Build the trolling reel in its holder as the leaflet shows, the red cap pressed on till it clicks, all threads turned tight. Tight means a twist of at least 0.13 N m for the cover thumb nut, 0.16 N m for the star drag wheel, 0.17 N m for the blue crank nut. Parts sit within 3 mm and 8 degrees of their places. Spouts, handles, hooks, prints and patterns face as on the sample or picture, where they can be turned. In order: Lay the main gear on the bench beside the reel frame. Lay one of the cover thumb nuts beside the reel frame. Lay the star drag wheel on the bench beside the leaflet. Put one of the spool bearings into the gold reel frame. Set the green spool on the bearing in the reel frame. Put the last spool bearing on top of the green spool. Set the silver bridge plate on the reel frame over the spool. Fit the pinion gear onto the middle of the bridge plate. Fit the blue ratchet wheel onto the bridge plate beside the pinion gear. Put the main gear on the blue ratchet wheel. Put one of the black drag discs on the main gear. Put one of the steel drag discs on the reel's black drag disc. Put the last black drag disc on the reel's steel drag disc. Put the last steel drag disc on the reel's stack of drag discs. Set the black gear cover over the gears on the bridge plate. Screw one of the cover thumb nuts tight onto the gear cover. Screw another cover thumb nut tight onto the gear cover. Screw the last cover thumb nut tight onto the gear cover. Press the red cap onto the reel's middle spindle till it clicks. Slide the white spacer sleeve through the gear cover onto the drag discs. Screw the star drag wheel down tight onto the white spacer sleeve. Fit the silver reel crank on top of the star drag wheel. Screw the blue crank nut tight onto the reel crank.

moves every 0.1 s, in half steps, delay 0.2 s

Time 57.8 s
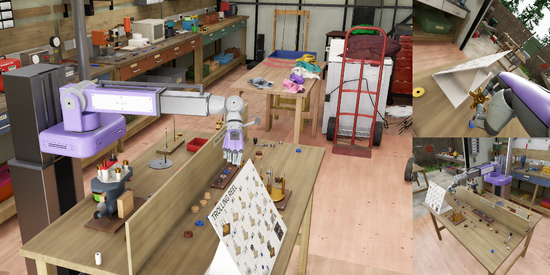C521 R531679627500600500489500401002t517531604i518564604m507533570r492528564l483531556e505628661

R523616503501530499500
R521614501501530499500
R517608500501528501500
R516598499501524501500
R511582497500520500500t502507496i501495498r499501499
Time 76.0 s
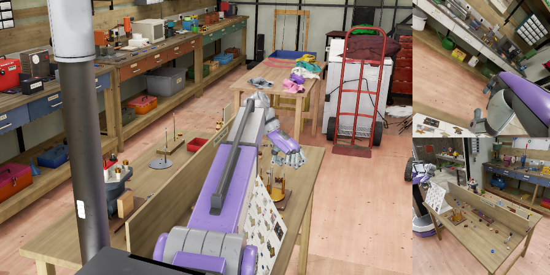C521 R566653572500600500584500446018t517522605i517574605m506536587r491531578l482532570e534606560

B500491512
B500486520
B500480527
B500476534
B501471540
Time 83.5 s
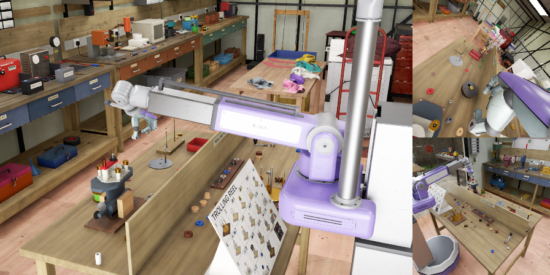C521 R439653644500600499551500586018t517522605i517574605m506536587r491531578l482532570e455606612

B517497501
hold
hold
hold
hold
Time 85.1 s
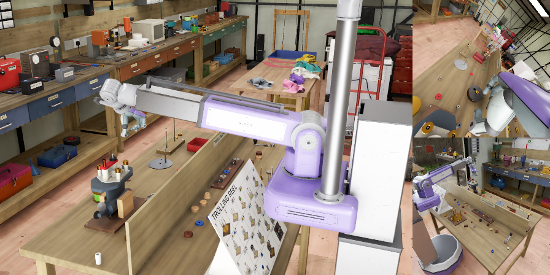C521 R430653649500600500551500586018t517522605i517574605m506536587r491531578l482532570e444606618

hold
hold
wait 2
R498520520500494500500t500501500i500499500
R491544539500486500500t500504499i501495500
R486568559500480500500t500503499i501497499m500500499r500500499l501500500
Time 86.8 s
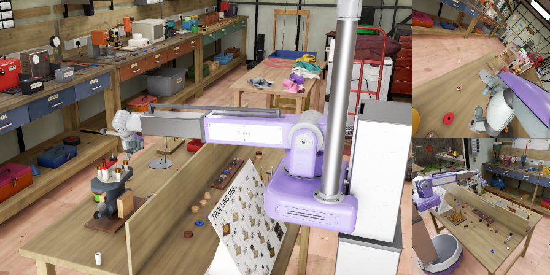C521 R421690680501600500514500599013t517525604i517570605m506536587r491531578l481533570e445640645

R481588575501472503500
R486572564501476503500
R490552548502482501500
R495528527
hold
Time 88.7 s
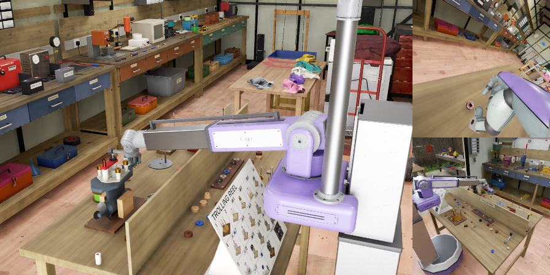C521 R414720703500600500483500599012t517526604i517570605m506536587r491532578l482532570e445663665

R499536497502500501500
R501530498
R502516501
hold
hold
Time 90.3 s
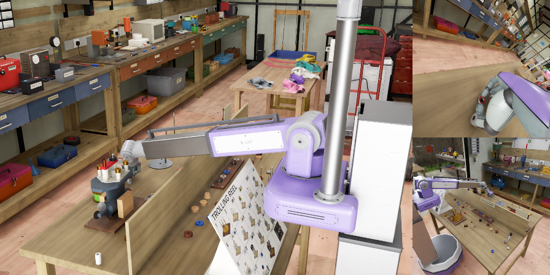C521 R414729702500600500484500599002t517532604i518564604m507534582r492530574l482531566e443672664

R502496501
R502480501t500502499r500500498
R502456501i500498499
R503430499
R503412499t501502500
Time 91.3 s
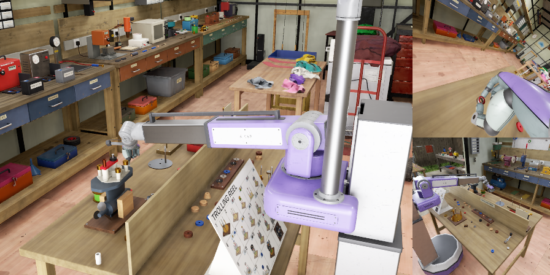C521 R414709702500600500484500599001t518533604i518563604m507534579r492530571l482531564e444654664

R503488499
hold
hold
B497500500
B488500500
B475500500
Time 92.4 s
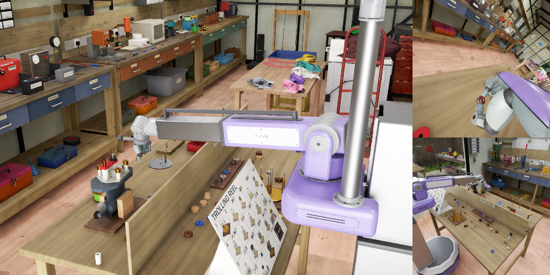C521 R430701696500600500484500599001t518533604i518563604m507534579r492530571l482531564e458648658

B434500500
Rt499503499 B439501500
B445501500
B454500500
B465500499
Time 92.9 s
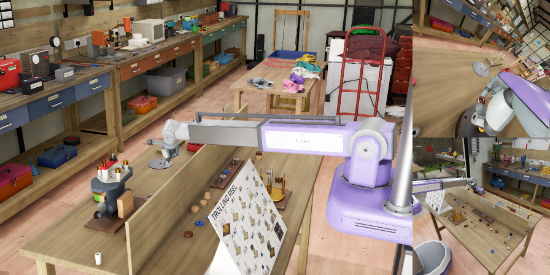C521 R461701685500600500484500599001t517533604i518563604m507534579r492530571l482531564e489648647

B479500500
B492502500
B499512500
B501528500
B500543500
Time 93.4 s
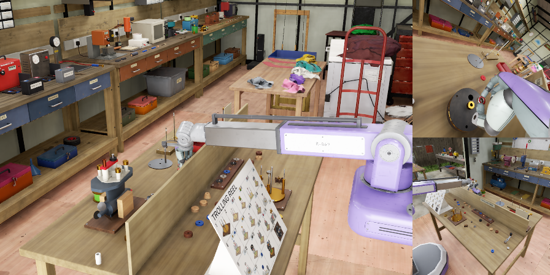C521 R473701680500600500484500599000t517533604i518563604m507534579r492530571l482531564e503648641

B500551500
B500550500
B500539501
Rt501503499 B500523501
hold
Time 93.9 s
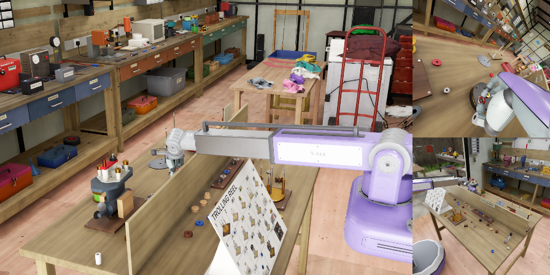C521 R464701658500600501484499599000t517533604i518563604m507534579r492530571l482531564e496648622

hold
hold
Ri500498500
hold
Rt500500501m500503508r499502507l500502507
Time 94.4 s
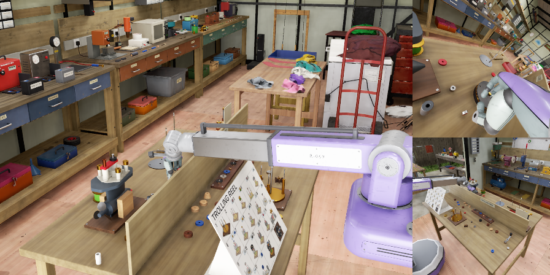C521 R463702656500600500484500599000t517536603i518562604m507534578r492530571l482531564e494648617

Rt500499500
Rt500501499i500498499m500501504r500501503l500501504
Rt500502500i500498500m499501503r500500502l500500503
Rt500501500m500500501r500499499l500500501
Rt500502500i500498500m500499498r500499497l501500498
Ri500498499m500498496r500499496l501500497
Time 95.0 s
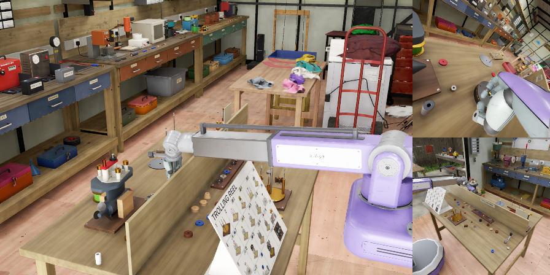C521 R463701655500600500484500599000t517537603i519559604m506536585r491531578l482532570e494648617

Rm500498496r500499496l502499496
Rt500502500i500498499m500499496r500499496l501499497
Rm500499497r500499496
Rm500500497
Rr500500497l501500499
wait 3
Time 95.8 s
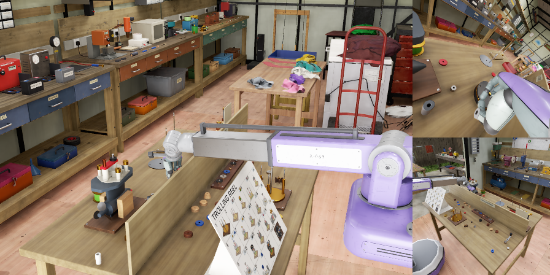C521 R463701655500600500484500599000t517540603i519556603m507534579r492530571l483531563e494648617

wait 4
Rt500497503i499502503
Rt501486512i497518515m500500502r499500500
Rt500468519i495536518m500501503r500501502l500501502
Rt498458515i496543511m500501503r500501503
Rt498467508i499529502m500502507r500502504l500500502
Rt498479501i501513498r500501503l500500502
Rt499490500i501505499r500501503l500501502
Rr500500503l500501505
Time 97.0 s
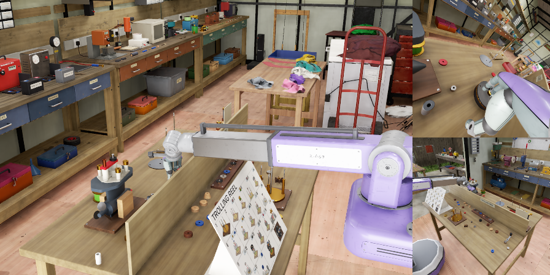C521 R463701655500600500484500599051t516500623i514598620m507535583r492531574l482531565e494648617

hold
Ri500501500 B501492500
B502477500
B503460500
B503450500
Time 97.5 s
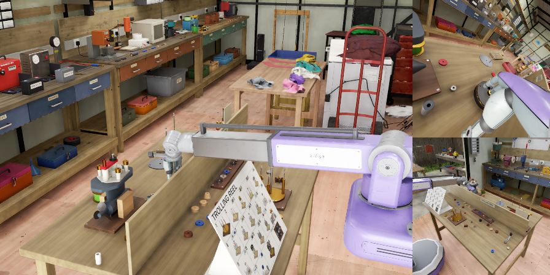C521 R463701656500600501484499599064t515490623i515603619m507536587r492531578l482532570e494648617

B503450500
B503458501
B502473501
B502489500
B508498499
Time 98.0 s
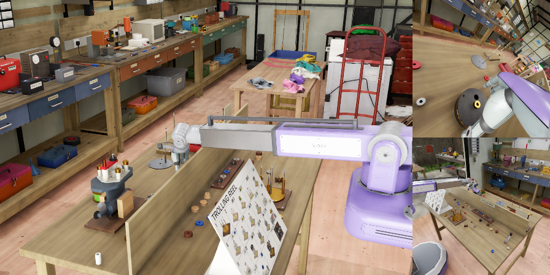C521 R470702678500600500484500599064t515490623i515603619m507536587r492531579l482532570e500648639

B518498500
B529495500
B539492500
B548490499
B554489499
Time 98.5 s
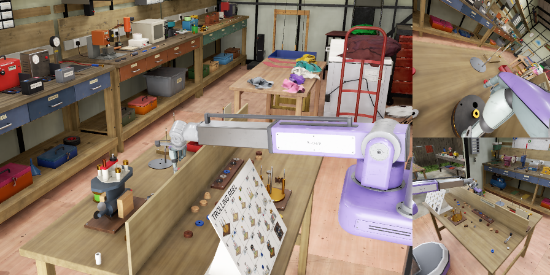C521 R467701682500600501484499599064t515490623i515603619m507536587r492531579l482532570e495648645

B557488499
B559488500
B558489500
B555489499
B550490499
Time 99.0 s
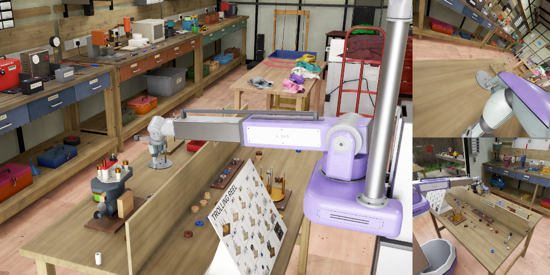C521 R441702699500600500484500599064t515490623i515603619m507536587r492531579l482532570e472648660

B542492500
B534494500
B524495500
B513497500
hold
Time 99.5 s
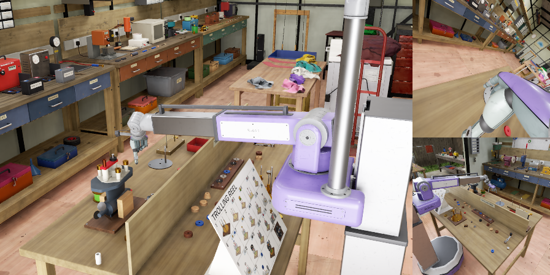C521 R420702712500600500484500599064t515490623i515603619m507536587r492531579l482532570e451648673

hold
hold
hold
hold
hold
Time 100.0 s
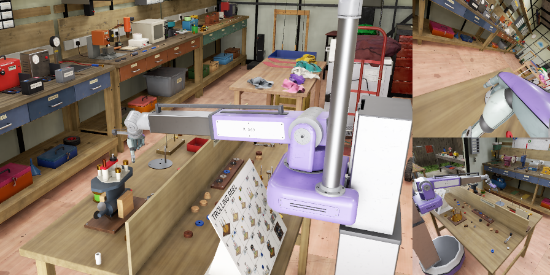C521 R418701714500600500484500599064t515490623i515603619m507536587r492531579l482532570e448648675

hold
R511498481494504494500t499502500i500498501
R523498460489508487500t500505500i500495502
R536502435483512481500t500509499i500492502
R547506421479514476500t500510499i500491502
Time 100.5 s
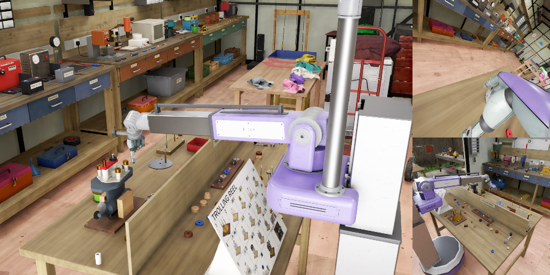C521 R419702711502600498486502599063t515491623i515602619m507536587r492531579l482532570e448648675

R553508410476514474500t500510499i500490502
R555508407474512473500t500510500i500494501
R559510407473512475500t500510500i500496501
R565510410475510476500t500510500i500495501
R571510414474510478500i500492501
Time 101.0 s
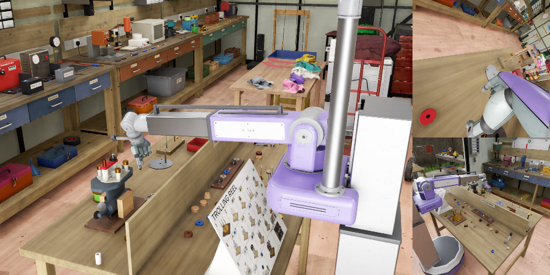C521 R431704691521596479499521598042t515506622i515590622m507536587r492531579l482532570e448646665

R576508419473508479500t500505500i500489501
R581508425473508482500t500504500i500489500
R586508430475506483500t500504500i500489500
R591508433477504484500t500505500i500489500
R593508437476504486500t500506500i500490500
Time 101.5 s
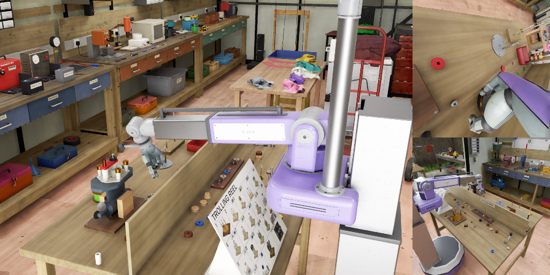C521 R449706670533585459511540591025t515516622i515577623m507536587r492531579l482532570e455647656

R593512437475504487500t500507500i501490499
R588518434471504485500t500507500i500494499
R570524428469504486500t500508500
R550530427467504485500t500509500i500501500
R526532436469502489500
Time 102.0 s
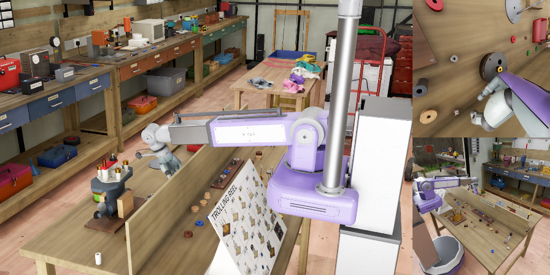C521 R471709653541570441520556580010t515525622i516563622m507536587r492531579l482532570e470651651

R507528453475500492500i500502501
R499516474484500495500t500504500i500498500
Rt500501499i500503500
Rt500505499i500499500m500499497r500499497l500500498
Rt500501500i500499500m499500500r500500499l500501501
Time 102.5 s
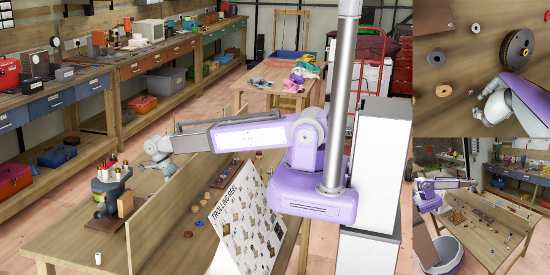C521 R475715640545554428525569568001t515534622i516564622m507536587r492531579l482532570e472660649

Rt500499501
Rt500502499i500495499m500500499r500500499l500500501
Rt499500500i500499500m500501500r499500500l500500501
Rt500501500i500499500
Rt500502499i500497499m500499498r500499497l501500499
R503500499t500503499m500498496r500499496l501499497
Rt500499500i500501500m500500501r501500500l500500501
R502500501t500502500i500499500m500500501r500500499l501500500
Rm500500498r500500497l501500499
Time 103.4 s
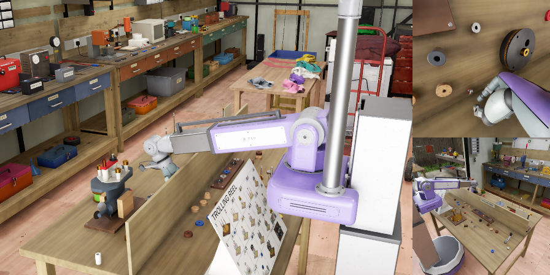C521 R475715640545553428525569567000t515537621i516559621m506535584r491531576l482532569e472660649

Rm501498496r500499496l501500497
Rt500497501i500501500m500501502r500500502l500501502
R496502495498498503500m500501503r500501503l500501502
R488506486498496508500l500501503
R480510479497494510500m500501502l500500502
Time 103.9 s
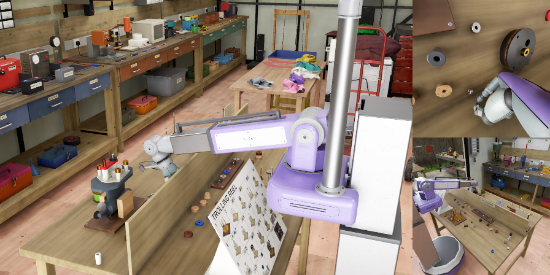C521 R475715640545554428525569567000t515538621i516559622m506535584r492531576l482532568e472661649

R478512478496492511500
R482516483497494510500l500500501
R490522489
R499520497
R504512505499500502500
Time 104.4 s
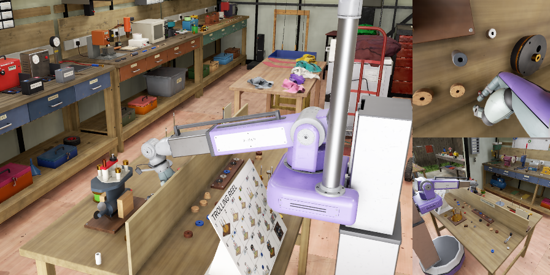C521 R471718636544555429516573567000t515535622i516560622m506536587r492532578l482532570e470662645

R509504508
R511502509
R514500508
R513498510
R509492508
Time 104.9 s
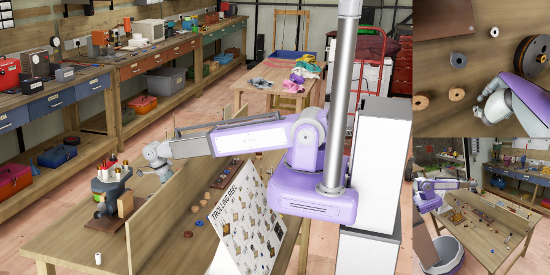C521 R472721637544555429516573566000t515535622i516560622m506536587r492532578l482532570e471665646

R506484506
R508480507
R514482511
R516488512
hold
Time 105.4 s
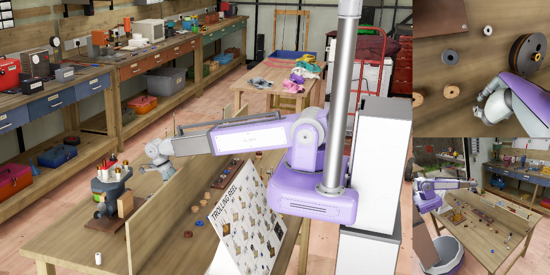C521 R474719638544555429516573566000t515535622i516560622m506536587r492532578l482532570e473663647

hold
hold
R502500501
R502504504
R505512508499502497500
R504520509
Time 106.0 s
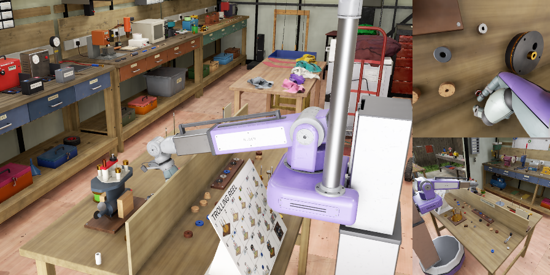C521 R476718640544555429516573566000t515535622i516560622m506536587r492532578l482532570e475661648

R503522506
R499516506
R494506510
R486502515501502503500i500499500
R483500518i500501500
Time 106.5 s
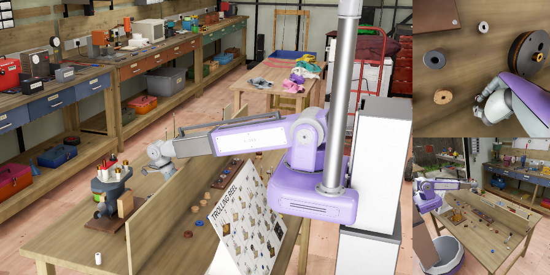C521 R476722641544554428517573566000t515535622i516558621m506536587r492532578l482532570e474665650

R483500518i500502501
R482498519502500501500
R481498521504500500500i499504501
R479500525505500499500i499507501
R477500528505498499500i499508501
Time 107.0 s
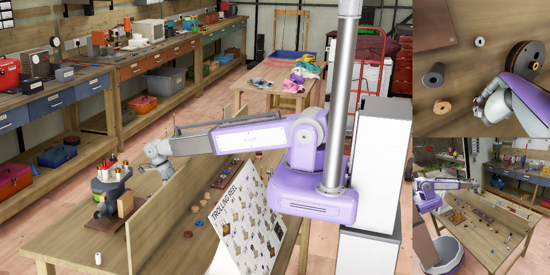C521 R471722646543555428517573566000t515535622i517556621m506537587r492532578l482532570e471665654

R477498531505498499500i500503501
R477498531507498500500i500499500
R477498528507498500500
R476498530507498500500
R476498530507498500500
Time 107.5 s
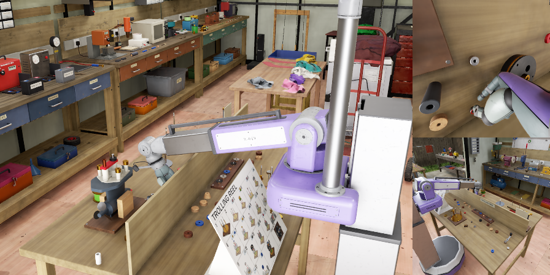C521 R465722653544558432517569570000t515535622i516561622m506537587r492532578l482532570e464665658

R477498531507498500500
R479498532505500499500
R481498533
R481498533502502501500
R481498533501502503500
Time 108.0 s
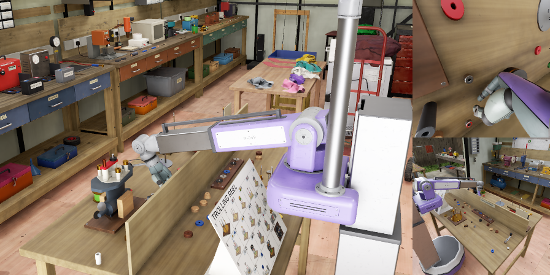C521 R459722660546561435517566574000t515535622i516560622m506537587r492532578l482532570e457665662

R482498534501502503500
R482498534500504504500
R480498534500506504500
R479498532499508506500
R477498531498508508500
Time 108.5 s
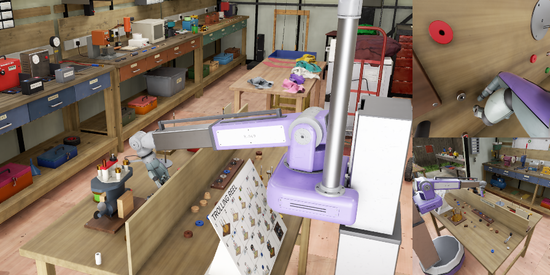C521 R454722669543562434518566573000t515535622i516560622m506537587r492532578l482532570e453665670

R478498529499510509500
R476498530498510511500
R474498529498512511500
R475498527497512510500
R476498525497512510500
